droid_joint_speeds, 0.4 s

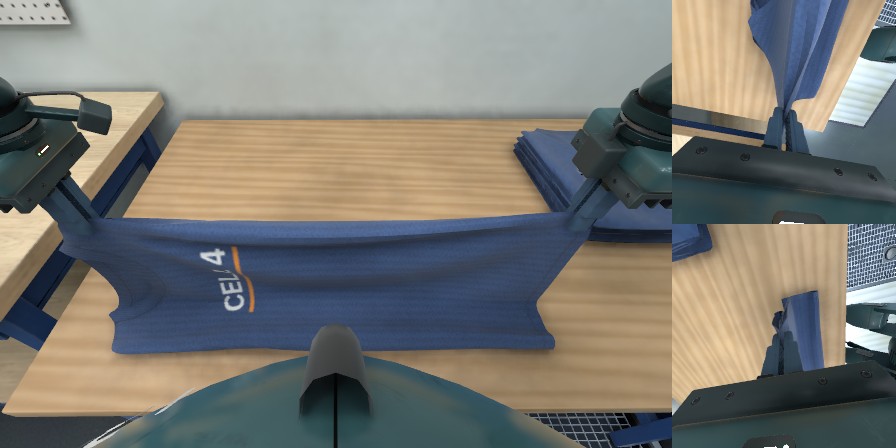R joints 73 68 -56 120 -86 109 -39, 373 -303 995, 0 0 -100, -100 0 0, 4. L joints 70 70 -52 121 -86 109 -41, 369 314 994, 1 0 -100, -100 0 -1, 7. Torso joints 354. Base. Head 0 48. Camera 108 0 1281, 67 0 -74, 0 -100 0

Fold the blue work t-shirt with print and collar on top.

[0.04, 0.19, 0.12, 0.28, 0.18, 0.00, 0.12, 1.00, 0.04, 0.20, 0.12, 0.27, 0.20, 0.01, 0.12, 0.95, 0.000, 0.000, 0.000, 0.000, 0.00, 0.00]
